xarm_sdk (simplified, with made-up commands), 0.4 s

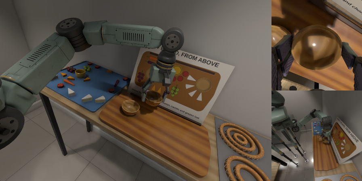R 512 -423 111, 0 1 -100, 18 -98 -1, 80. Base. Camera 83 -346 435, 81 1 -58, 13 -98 16
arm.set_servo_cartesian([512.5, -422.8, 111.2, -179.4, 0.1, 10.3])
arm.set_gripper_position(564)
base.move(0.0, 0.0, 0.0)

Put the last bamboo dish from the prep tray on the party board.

arm.set_servo_cartesian([469.6, -513.1, 111.6, -179.9, -0.1, 10.4])
arm.set_gripper_position(523)
